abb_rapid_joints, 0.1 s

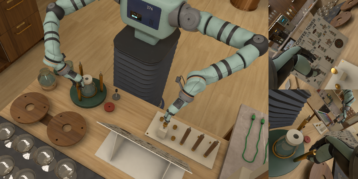R joints 60 48 -64 82 130 -77 -49, 472 -132 151, 0 -1 -100, -25 97 -1, 10, tips 12 27 105, 18 51 105, 4 50 105. L joints 37 98 -51 124 74 -44 53, 421 357 231, 0 0 -100, -98 21 0, 30, tips 10 -18 104, 17 -61 106, 3 -61 105. Torso joints 309. Base. Camera 1005 438 1115, -56 -26 -79, -51 85 8
T_ROB_R: MoveAbsJ [60.5,47.6,-63.6,81.5,129.9,-77.3,-49.2], vmax, fine, tool0;
T_ROB_R: g_MoveTo 10.4;
T_ROB_R: Set_thumb [12.3,27.5,104.5];
T_ROB_R: Set_index [17.6,50.6,105.1];
T_ROB_R: Set_middle [3.6,50.4,105.1];
T_ROB_L: MoveAbsJ [37.2,98.3,-51.2,123.6,73.5,-43.5,53.5], vmax, fine, tool0;
T_ROB_L: g_MoveTo 30.0;
T_ROB_L: Set_thumb [10.4,-18.0,104.2];
T_ROB_L: Set_index [17.4,-60.5,105.8];
T_ROB_L: Set_middle [3.3,-60.7,105.4];
Set_torso [308.9];
Set_base [0.0,0.0,0.0];

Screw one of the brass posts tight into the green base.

T_ROB_R: MoveAbsJ [57.8,54.4,-65.7,94.3,110.3,-55.8,-23.6], vmax, fine, tool0;
T_ROB_R: g_MoveTo 0.0;
T_ROB_R: Set_thumb [14.7,44.3,98.6];
T_ROB_R: Set_index [16.9,40.9,101.4];
T_ROB_R: Set_middle [4.0,44.4,102.4];
T_ROB_L: MoveAbsJ [37.3,98.2,-51.3,123.5,73.5,-43.7,53.5], vmax, fine, tool0;
T_ROB_L: g_MoveTo 30.1;
T_ROB_L: Set_thumb [10.5,-18.0,104.2];
T_ROB_L: Set_middle [4.1,-61.0,106.0];
